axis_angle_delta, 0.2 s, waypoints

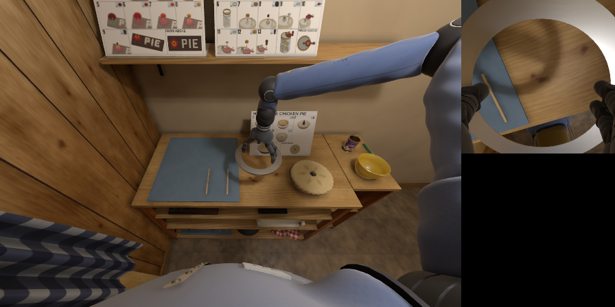R 685 -150 207, 1 0 -100, -39 -92 0, 141, tips 0 -79 179, 15 85 179, -15 85 179. Base. Head 0 49. Camera 136 -6 839, 66 0 -75, 0 -100 0

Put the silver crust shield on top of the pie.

position: -0.7 -5.7 0.0; rotation: -0.92 0.38 -0.04 0.4; gripper: 15.2; thumb: 0.0 -2.7 -1.1; index: 0.0 2.0 -0.9; middle: 0.0 1.7 -0.7
base: 0.0 0.0 0.0
head: 0.0 -0.1
